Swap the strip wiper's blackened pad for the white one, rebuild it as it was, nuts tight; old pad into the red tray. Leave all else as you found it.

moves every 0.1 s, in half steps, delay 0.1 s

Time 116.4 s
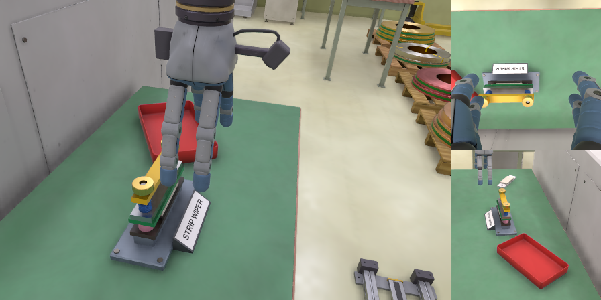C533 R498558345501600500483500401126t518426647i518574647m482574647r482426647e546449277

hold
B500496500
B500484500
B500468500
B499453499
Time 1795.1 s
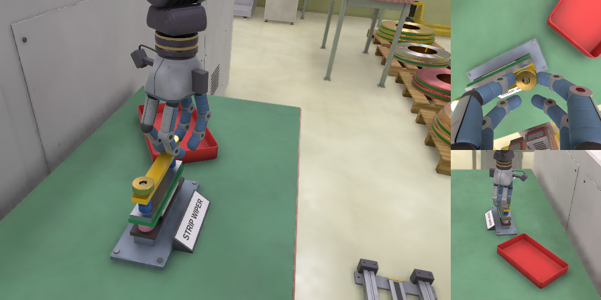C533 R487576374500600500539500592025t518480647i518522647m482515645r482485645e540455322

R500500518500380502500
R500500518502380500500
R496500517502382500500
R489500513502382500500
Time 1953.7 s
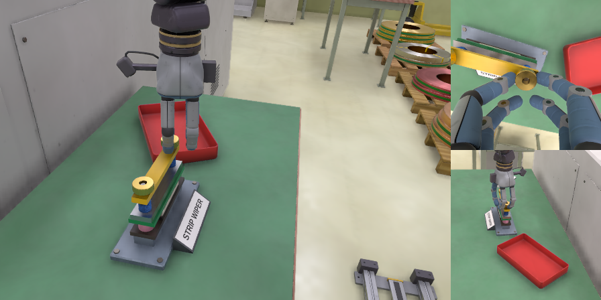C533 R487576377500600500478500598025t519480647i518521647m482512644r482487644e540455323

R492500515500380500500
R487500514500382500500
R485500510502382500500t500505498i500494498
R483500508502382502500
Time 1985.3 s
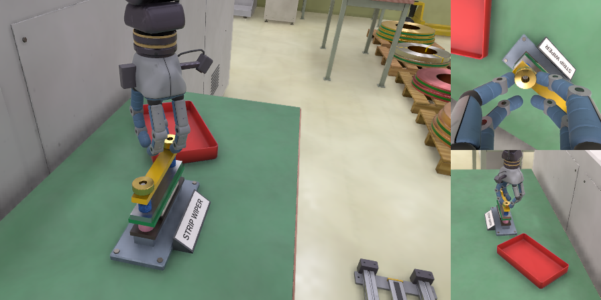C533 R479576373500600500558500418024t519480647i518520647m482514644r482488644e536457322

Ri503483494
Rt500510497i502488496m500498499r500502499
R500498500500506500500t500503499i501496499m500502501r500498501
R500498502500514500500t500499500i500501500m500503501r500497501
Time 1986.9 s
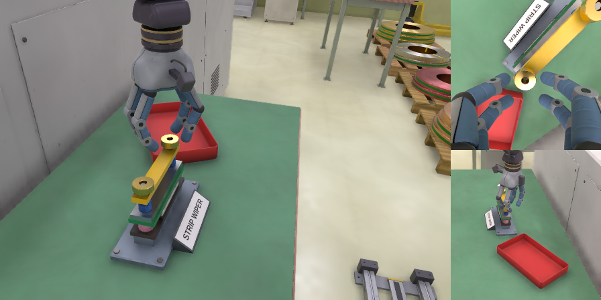C533 R482576380500600500407500463041t518472646i518528647m482527647r482473647e537458326

R516500500500612500500
R518500498500614500500
R515500494498614500500
R515500492498612500500
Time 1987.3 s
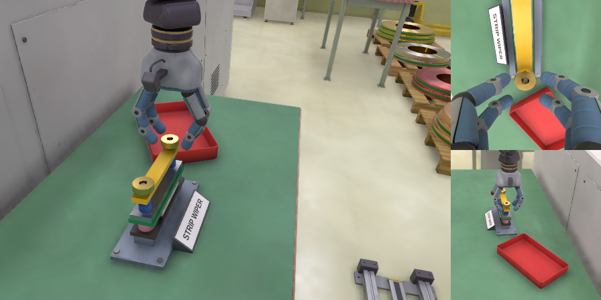C533 R485576380500600500408500540041t518472646i518528647m482528647r482472647e538457325

R513500488498612500500
R509500487500606500500
R505500489500570498500
R502500496
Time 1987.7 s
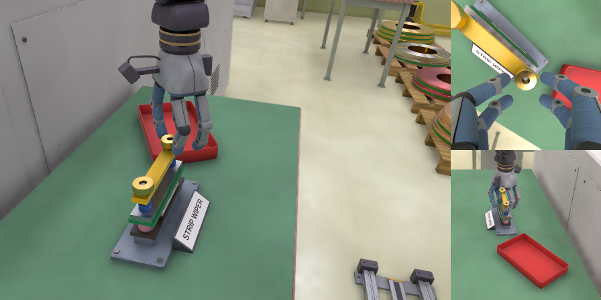C533 R487576378500600500460499592041t518472646i518528647m482528647r482472647e540456323

hold
hold
Rt500501501i500498500m500498500r500502500
Rt500504500i500494500m500495500r500505500
Rt500508500
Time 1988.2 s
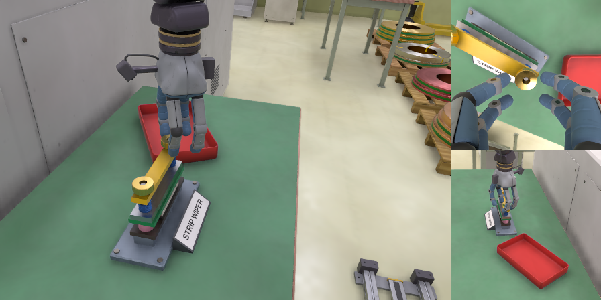C533 R487576377500600500464500593038t518473647i518527647m482526647r482474647e540456324

Rt500505500i500494500m500495500r500505500
Rt500505500i500494500m500495500r500505500
Rt500504500m500495500r500505500
Rt500504499i500494498m500495499r500505499
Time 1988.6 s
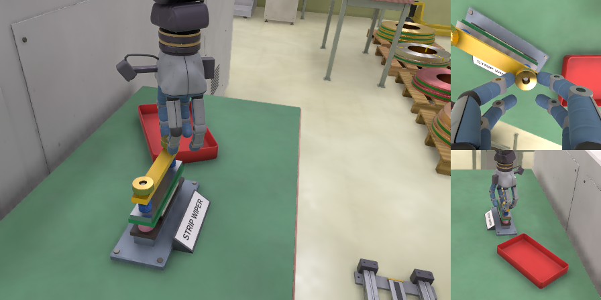C533 R487576377500600500464500593027t518479647i518522647m482520647r482480647e540456324

Rt500507498i500488496m500491497r500509497
Rt500510496i500484494m500488495r500512495
R500500502500492500500
R498500502500478500500t500512496i500482494m500492497r500508497
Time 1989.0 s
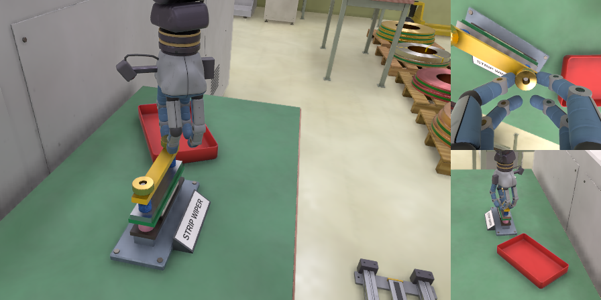C533 R487576377500600500463500593025t518480646i518521647m482509643r482491643e540456324

R497500506500458500500
R495498509500438502500
R491498509500414502500i500482494
R489500509502396500500i500484494m500499500r500501500
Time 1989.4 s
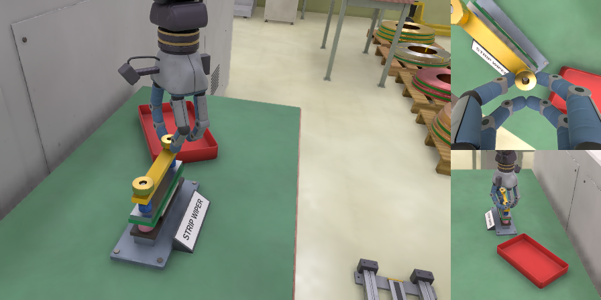C533 R486576379500600500429500570024t519480646i518520647m482507642r482493642e539456325

R485500508502386500500t499510497i500486495m500501501r500499501
R485498508502382500500t499508497i500488496m500502501r500498501
R485498506500382500500t499507498i500490497m500503502r500497502
R482500502500382500500t499506498i500492498m500504502r500496502
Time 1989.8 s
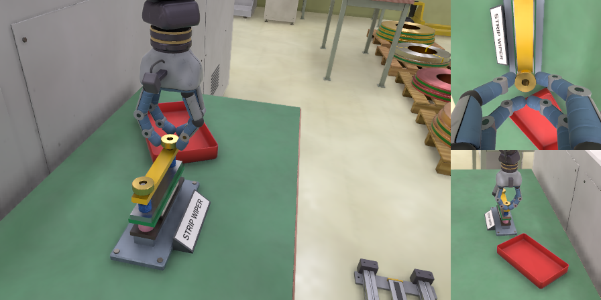C533 R483576380500600500400500497023t519480647i518520647m482509643r482492643e537458325

R482500498502382502500i501493498m500505502r500495502
R483500494502382502500t499505498i501493498m500504501r500496501
R485498490502384502500i501494499m500504501r500496501
R488500487500384500500t499506498i501493498m500501500r500499500
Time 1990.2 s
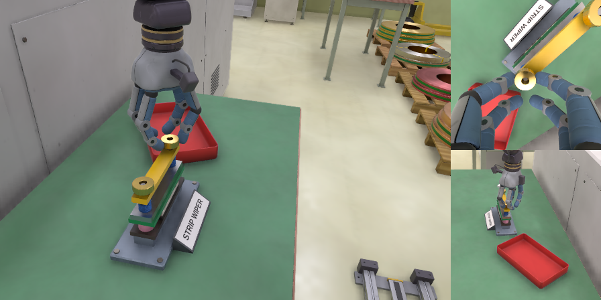C533 R480576379500600500426500432025t519479647i518520647m482513645r482487645e536458325

R492500483502382500500t499507498i501492498m500499500r500501500
R494500483502382500500t499511497i501488496m500494498r500506498
R500500482502384500500t500507498i501492497m500499499r500501499
R500500482500388500500i501492498
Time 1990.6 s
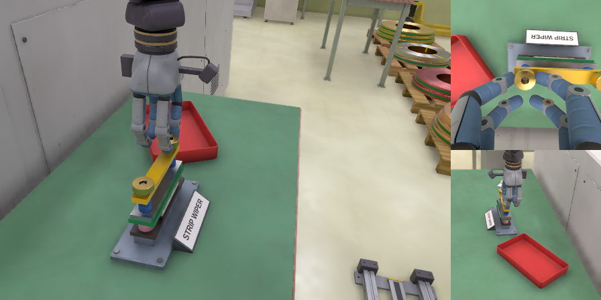C533 R479576376500600501509501400024t518480647i518520647m482511644r482490644e535458323

R502500486500404500500t500505498i501494498m500504501r500496501
R505500489500428500500i501494498
R503500494500460500500t499507498i501493498
Ri501492498m500499500r500501500
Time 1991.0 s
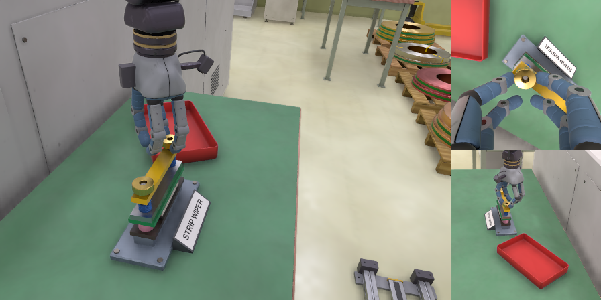C533 R480576373500600500556500417025t519479647i518520647m482514645r482486645e536457322

Rt499508498i501492498
Ri501491497m500497499r500503499
Rt500507498i501492497
R500500500500506500500t500502499i500497499m500501500r500499500
R500500502500514500500t500499500i500501500
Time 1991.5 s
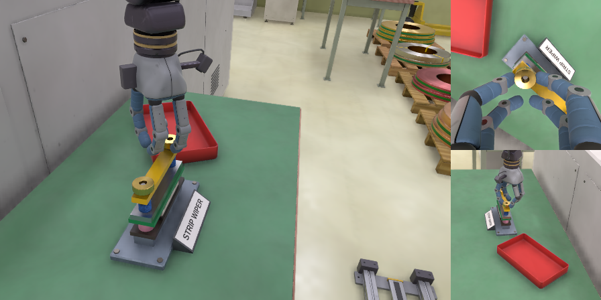C533 R480576373500600500557500418025t519479647i518520647m482512644r482488644e536457322

R498500504500528500500m500503501r500497501
R497500506500546500500t500499500i500501500
R497500510500574500500i500501500m500503500r500497500
R498500514498598500500t500497500i500503500m500504500r500496500
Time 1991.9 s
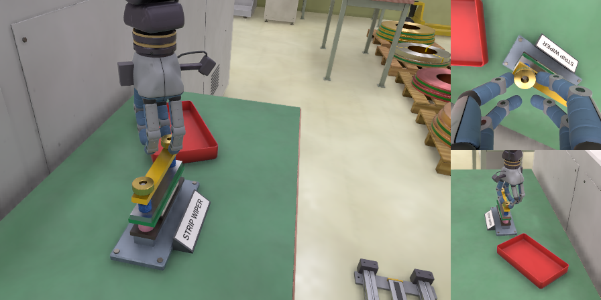C533 R479576374500600500528500404029t518477647i518522647m482515645r482486645e536457323

R500500518498612500500t500493500i500507500m500510501r500490501
R502500518498616500500m500511502r500489502
R506500515500616500500t500497500r500491502
R510500515500616500500m500506501r500494501
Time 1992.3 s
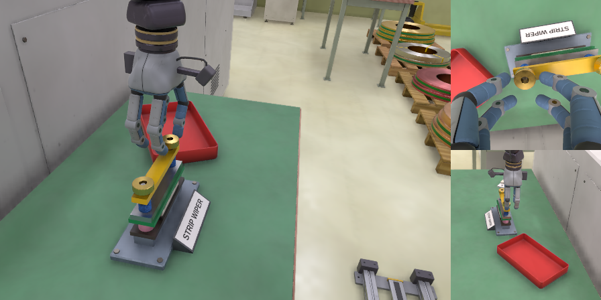C533 R479576378500600500451500413041t518470647i518528647m482525646r482475646e535458325

R514500513498616498500
R515500510498616500500t500501499
R515502506500616500500
R517500504500616500500
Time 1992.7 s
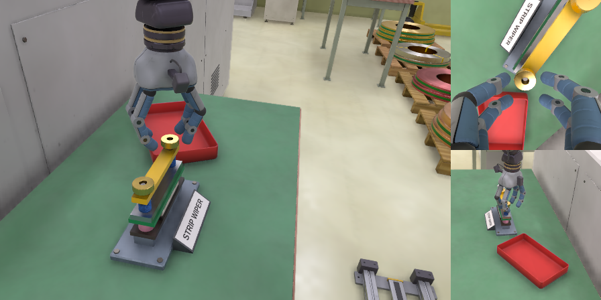C533 R482576380500600500403500476041t518472646i518529647m482528646r482472647e537458326

R518500500498616500500
R518500496498616500500
R515500492498616500500
R513500490500616498500
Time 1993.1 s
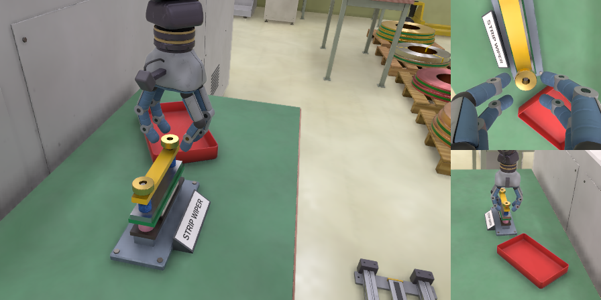C533 R486576379500600500416500554041t518472646i518529647m482528646r482472647e539457325

R511500489500616498500
R508502485498616500500
R506500483498616500500
R504500481500616500500
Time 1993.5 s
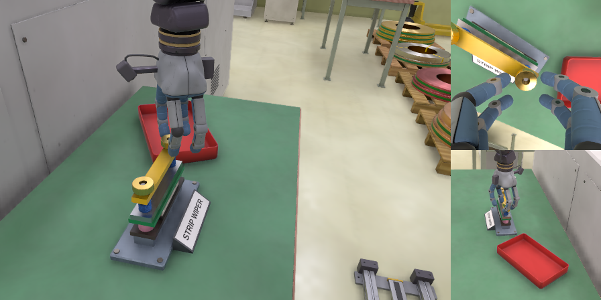C533 R488576377500600500481500598041t518472646i518529647m482528646r482472647e540455323

R498500482500616500500
R496500482498616500500
R490500485498616500500
R488500487498616500500
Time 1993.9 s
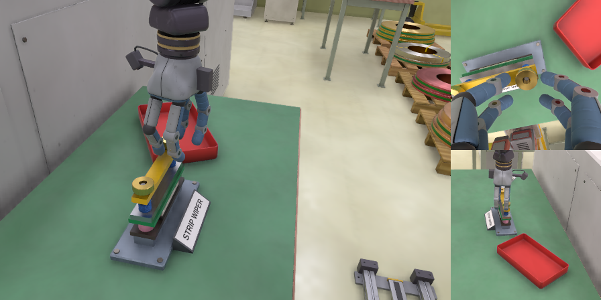C533 R487576373500600500550500587041t518472646i518529647m482528646r482472647e540455322

R487500489500616500500
R485500492500616498500
R483500494498616498500
R482500498498616500500
